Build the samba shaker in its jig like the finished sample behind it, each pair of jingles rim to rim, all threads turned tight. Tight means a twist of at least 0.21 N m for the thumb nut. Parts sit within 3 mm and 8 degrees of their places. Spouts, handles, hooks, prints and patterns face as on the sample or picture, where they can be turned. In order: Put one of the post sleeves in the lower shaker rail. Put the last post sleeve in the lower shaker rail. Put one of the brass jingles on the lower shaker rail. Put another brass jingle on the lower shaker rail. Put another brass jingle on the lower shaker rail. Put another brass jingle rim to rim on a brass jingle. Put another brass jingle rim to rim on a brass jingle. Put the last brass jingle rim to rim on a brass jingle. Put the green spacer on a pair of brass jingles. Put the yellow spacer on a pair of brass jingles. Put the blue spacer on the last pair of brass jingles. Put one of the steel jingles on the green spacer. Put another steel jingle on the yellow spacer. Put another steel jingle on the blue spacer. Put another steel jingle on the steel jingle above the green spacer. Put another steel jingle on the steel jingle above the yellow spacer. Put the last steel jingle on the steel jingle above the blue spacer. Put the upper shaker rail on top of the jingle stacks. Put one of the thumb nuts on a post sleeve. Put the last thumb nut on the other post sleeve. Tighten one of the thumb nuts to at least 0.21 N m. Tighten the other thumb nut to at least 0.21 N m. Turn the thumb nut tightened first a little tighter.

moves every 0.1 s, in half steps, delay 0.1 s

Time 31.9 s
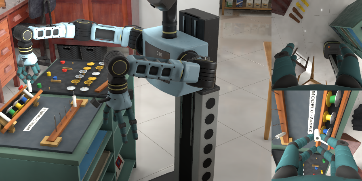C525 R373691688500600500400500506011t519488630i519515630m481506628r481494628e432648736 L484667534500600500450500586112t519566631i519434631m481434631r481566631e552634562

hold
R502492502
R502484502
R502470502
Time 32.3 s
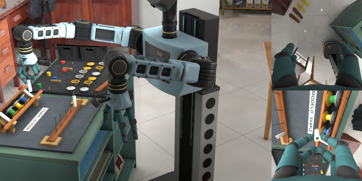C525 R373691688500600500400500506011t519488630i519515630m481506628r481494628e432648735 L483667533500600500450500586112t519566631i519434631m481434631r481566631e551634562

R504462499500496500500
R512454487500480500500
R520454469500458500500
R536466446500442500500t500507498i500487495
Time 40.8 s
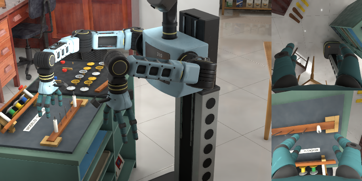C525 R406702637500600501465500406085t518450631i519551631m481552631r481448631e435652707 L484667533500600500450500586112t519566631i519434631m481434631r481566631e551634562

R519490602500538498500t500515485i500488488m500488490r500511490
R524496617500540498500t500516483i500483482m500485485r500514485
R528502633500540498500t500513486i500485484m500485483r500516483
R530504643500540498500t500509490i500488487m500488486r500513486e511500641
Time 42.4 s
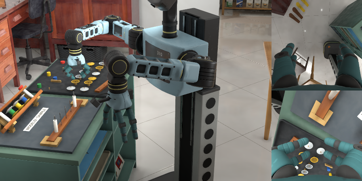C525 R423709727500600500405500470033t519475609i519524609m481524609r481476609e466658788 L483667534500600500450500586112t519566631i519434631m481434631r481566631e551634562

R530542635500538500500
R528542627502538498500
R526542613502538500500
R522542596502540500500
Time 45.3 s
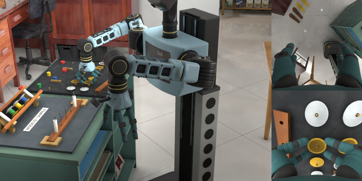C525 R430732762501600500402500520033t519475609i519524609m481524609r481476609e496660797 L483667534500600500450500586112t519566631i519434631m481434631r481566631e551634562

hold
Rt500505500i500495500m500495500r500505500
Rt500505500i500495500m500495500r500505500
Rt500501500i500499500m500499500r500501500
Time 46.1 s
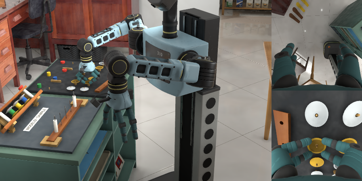C525 R430732762500600500402500520020t519482609i519518609m481518609r481482609e496660797 L483667534500600500450500586112t519566631i519434631m481434631r481566631e551634562

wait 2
R502492502
R502482500
R502466498
R500452492e502506500
R495444468
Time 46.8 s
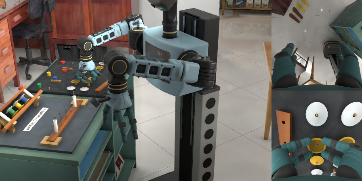C525 R430730762500600500402500520020t519482609i519518609m481518609r481482609e496660797 L483667534500600500450500586112t519566631i519434631m481434631r481566631e551634562

R492442442
R485448409
R482454385
R480458363
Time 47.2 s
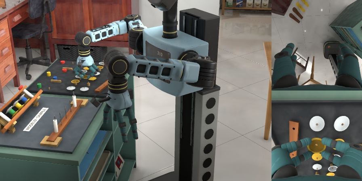C525 R429720753500600500402500520020t519482609i519518609m481518609r481482609e492660796 L484667534500600500450500586112t519566631i519434631m481434631r481566631e551634562

R479460351
R478460345
R477460341
R477460341
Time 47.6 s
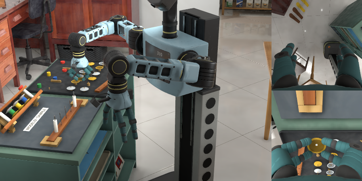C525 R425714729501600501402500520020t519482609i519518609m481518609r481482609e471659790 L483667534500600500450500586112t519566631i519434631m481434631r481566631e551634562

R477462339e374480393
R478472337e383476379
R476482337
R476492335
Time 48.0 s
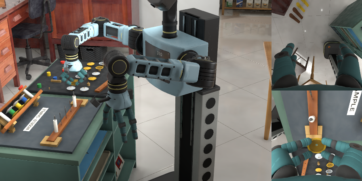C525 R421707702501600501402501520020t519482609i519518609m481518609r481482609e448656773 L483667534500600500450500586112t519566631i519434631m481434631r481566631e551634562

R476496335
R476498337
R478500343
R479502357e475496362
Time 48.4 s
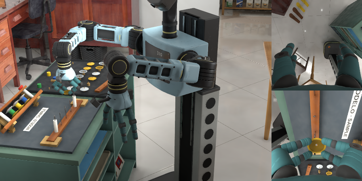C525 R417706675501600502402501520020t519482609i519518609m481518609r481482609e435654748 L483667534500600500450500586112t519566631i519434631m481434631r481566631e551634562

R480508375e489498378
R484518401e498504400
R489530429e503508426
R491532459e503510456
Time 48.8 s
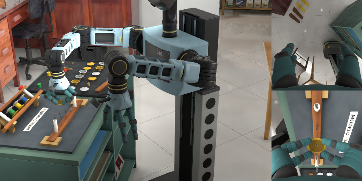C525 R413708652501600501402501520020t519482609i519518609m481518609r481482609e431653726 L484667533500600500450500586112t519566631i519434631m481434631r481566631e552634562

R494528481e502512479
R497518496
hold
hold
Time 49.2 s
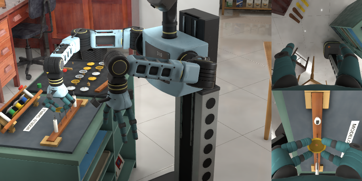C525 R412712646501600501402500520020t519482609i519518609m481518609r481482609e432655720 L484667533500600500450500586112t519566631i519434631m481434631r481566631e551634562

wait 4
R501500504
hold
hold
R501500504
R498502502
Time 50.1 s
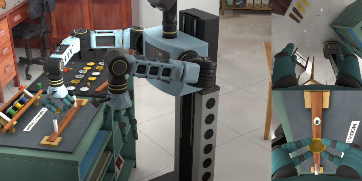C525 R412713647500600500402500520020t519482609i519518609m481518609r481482609e432655721 L484667533500600500450500586112t519566631i519434631m481434631r481566631e551634562

R498506502
R500510502
R500516502
R501522504
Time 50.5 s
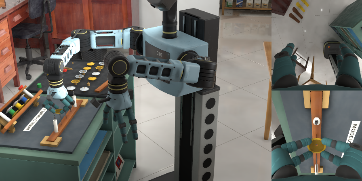C525 R412714647500600500402500520020t519482609i519518609m481518609r481482609e432656721 L484667533500600500450500586112t519566631i519434631m481434631r481566631e551634562

R501530504
R501538504
R502544502
R502546502
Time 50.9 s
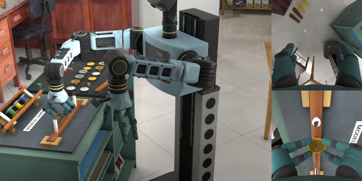C525 R412720647500600501402500520020t519482609i519518609m481518609r481482609e432658721 L484667533500600500450500586112t519566631i519434631m481434631r481566631e551634562

R502546502
R500542502
R501534504
R500522502i500498499
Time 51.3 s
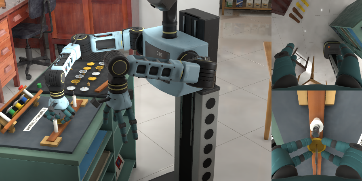C525 R412728647501600501402500520020t519482609i519518609m481518609r481482609e432662720 L484667533500600500450500586112t519566631i519434631m481434631r481566631e551634562

Rt500499500i500500499m500500499r500501499
Rt500496501i500504500m500503500r500497500
Rt500494501i500506501m500506500r500494500
Ri500506500m500507500r500494500
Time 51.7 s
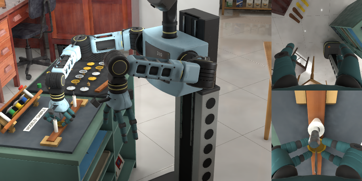C525 R412730647500600500402500520023t519480609i519519609m481519609r481481609e432663720 L484667533500600500450500586112t519566631i519434631m481434631r481566631e551634562

Rt500497500i500504500m500505500
Ri500502500m500502500
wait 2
R501488504
R501476504
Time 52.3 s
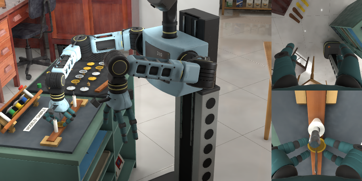C525 R412730647500600500402500520032t519476609i519524609m481524609r481476609e432663720 L484667533500600500450500586112t519566631i519434631m481434631r481566631e551634562

R500476502
hold
hold
hold
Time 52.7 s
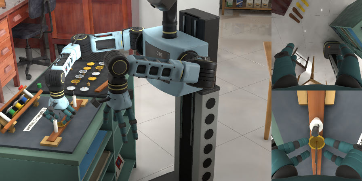C525 R412727647500600500402500520032t519476609i519524609m481524609r481475609e432662720 L484667533500600500450500586112t519566631i519434631m481434631r481566631e551634562

hold
R503490504
R503480504
R501462504e498478500
R501446504
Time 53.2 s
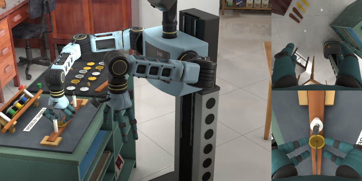C525 R412725647500600500402500520032t519476609i519524609m481524609r481475609e432661720 L484667533500600500450500586112t519566631i519434631m481434631r481566631e551634562

R500428510
R501418524
R503428563
R501448604
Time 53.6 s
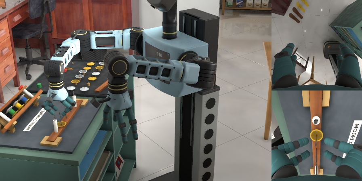C525 R412715648500600500402500520032t519476609i519524609m481524609r481475609e432656722 L484667533500600500450500586112t519566631i519434631m481434631r481566631e551634562

R502470638
R502484655e523492642
R503492661
R503496663
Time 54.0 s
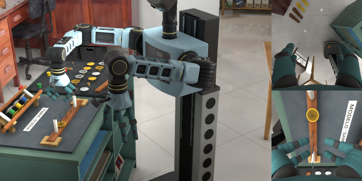C525 R412708668500600500402500520032t519476609i519524609m481524609r481475609e433654742 L484667533500600500450500586112t519566631i519434631m481434631r481566631e551634562

R503498663
R503502663
R503510663
R503518661
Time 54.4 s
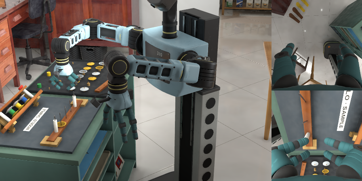C525 R412707694500600499402500520032t519476609i519524609m481524609r481475609e442655765 L484667534500600500450500586112t519566631i519434631m481434631r481566631e551634562

R503526661502502500500
R502530659
R502532659
R502532659
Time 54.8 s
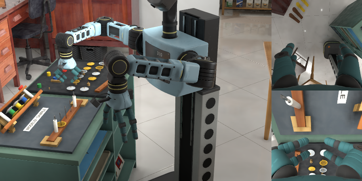C525 R412711724500600499402500521032t519476609i519524609m481524609r481475609e463659786 L483667534500600500450500586112t519566631i519434631m481434631r481566631e551634562

R504534656
R505534650e583510536 Le498498500
R503534634
R504534616
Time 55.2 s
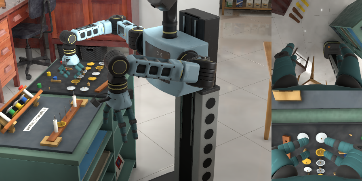C525 R412716747500600499402500521032t519476609i519524609m481524609r481475609e475659792 L483667534500600500450500586112t519566631i519434631m481434631r481566631e551634562

R502538589
R503542565
R501538536
R502530518
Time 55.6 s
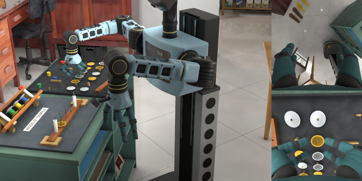C525 R412724765500600500402500521032t519476609i519524609m481524609r481475609e482660794 L483667534500600500450500586112t519566631i519434631m481434631r481566631e551634562

R501518506
hold
hold
hold
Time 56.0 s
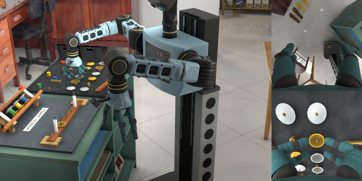C525 R412727766500600500402500521032t519476609i519524609m481524609r481475609e482660794 L483667534500600500450500586112t519566631i519434631m481434631r481566631e551634562

hold
hold
R502498500
R504498497
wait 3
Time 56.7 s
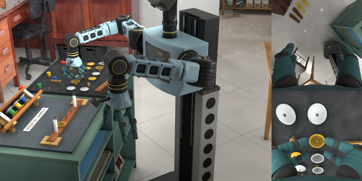C525 R412727766500600500402500521032t519476609i519524609m481524609r481475609e482660794 L483667534500600500450500586112t519566631i519434631m481434631r481566631e551634562

R500510500
R500520500
R500526500
R502526502
R502520502
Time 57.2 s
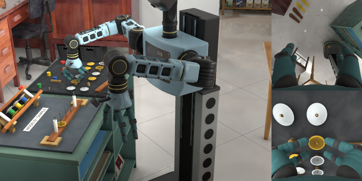C525 R412729766500600500402500521032t519476609i519524609m481524609r481475609e482660794 L483667534500600500450500586112t519566631i519434631m481434631r481566631e551634562

R502512502
hold
hold
hold
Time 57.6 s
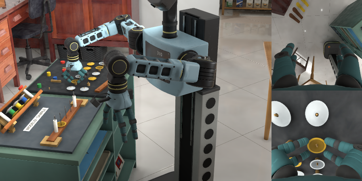C525 R412732766500600500402500521032t519476609i519524609m481524609r481475609e481660794 L483667534500600500450500586112t519566631i519434631m481434631r481566631e551634562

Rt500505500i500495500m500495500r500505500
hold
Rt500505500i500495500m500495500r500505500
Rt500505500i500495500m500495500r500505500
Rt500501500i500499500m500499500r500501500
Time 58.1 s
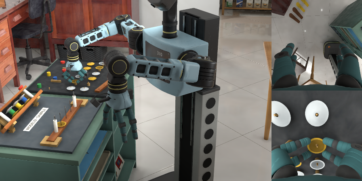C525 R412732766500600500402500521023t519480609i519520609m481520609r481480609e481660794 L483667534500600500450500586112t519566631i519434631m481434631r481566631e551634562

Rt500502499i500497499m500497499r500503499
Rt500502498i500497498m500497498r500503498
Rt500502499
hold
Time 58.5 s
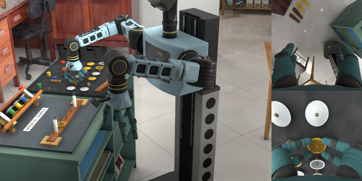C525 R412732766500600500402500521019t519482609i519518609m481518609r481482609e481660794 L483667534500600500450500586112t519566631i519434631m481434631r481566631e551634562

Ri500497499r500503499
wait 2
R502492500
R502482500
R502464498
R502450489e502506500
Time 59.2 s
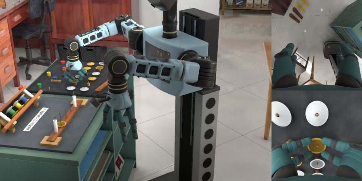C525 R412731766500600500402500521019t519482609i519518609m481518609r481482609e481660794 L483667534500600500450500586112t519566631i519434631m481434631r481566631e551634562

R503444467
R503444438
R503450405
R503454379
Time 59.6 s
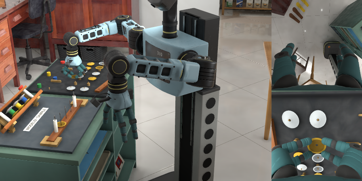C525 R412723761500600500402500521019t519482609i519518609m481518609r481482609e481660794 L483667534500600500450500586112t519566631i519434631m481434631r481566631e551634562

R506458360
R507460347
R507460339
R507460337
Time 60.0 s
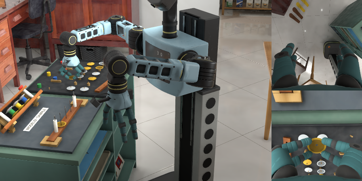C525 R413715739500600501402500521019t519482609i519518609m481518609r481482609e470659790 L483667534500600500450500586112t519566631i519434631m481434631r481566631e551634562

R507460337
R507462337e397482405
R507472335e400480392
R508482333e408476380
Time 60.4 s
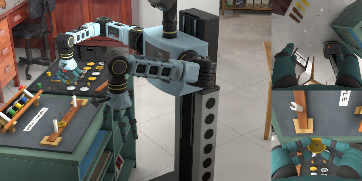C525 R413709712500600501402500521019t519482609i519518609m481518609r481482609e452657777 L483667534500600500450500586112t519566631i519434631m481434631r481566631e551634562

R507490335
R507496339
R506500354
R506508370
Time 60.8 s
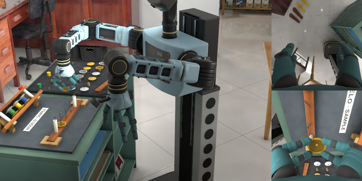C525 R414706684500600501402500521019t519482609i519518609m481518609r481482609e437654756 L483667534500600500450500586112t519566631i519434631m481434631r481566631e551634562

R505518397
R503528424
R501532455
R500530480
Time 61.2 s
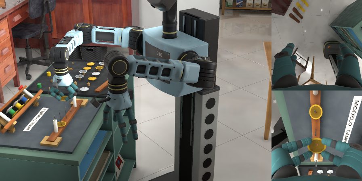C525 R415709664500600501402500521019t519482609i519518609m481518609r481482609e432654739 L484667533500600500450500586112t519566631i519434631m481434631r481566631e551634562

R501520496
R500510502
hold
hold
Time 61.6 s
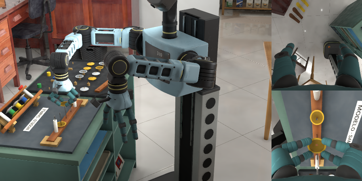C525 R415713661500600500402500521019t519482609i519518609m481518609r481482609e432656736 L484667534500600500450500586112t519566631i519434631m481434631r481566631e551634562

hold
hold
hold
R501500504
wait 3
R502500502
R502502502
R502506502
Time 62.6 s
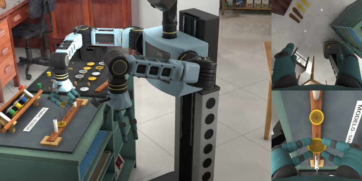C525 R415713662500600500402500521019t519482609i519518609m481518609r481482609e432656737 L484667533500600500450500586112t519566631i519434631m481434631r481566631e551634562

R502510502
R500516502
R500522502e499504496
R500530502e499508496
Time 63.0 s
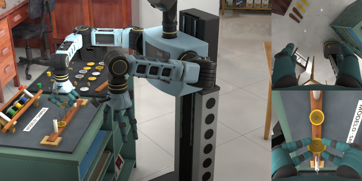C525 R415715662500600500402500521019t519482609i519518609m481518609r481482609e432657737 L484667533500600500450500586112t519566631i519434631m481434631r481566631e551634562

R502538502e499510496
R502544502e499514496
R502544502
R500546502
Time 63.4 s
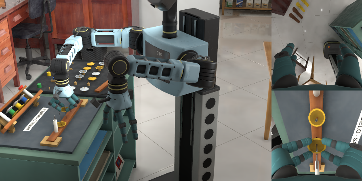C525 R415721662500600500402500521019t519482609i519518609m481518609r481482609e432658736 L484667533500600500450500586112t519566631i519434631m481434631r481566631e551634562

R500542502
R500534502
R502522502m500497499
R502512502t500500499i500500499m500499499r500501499
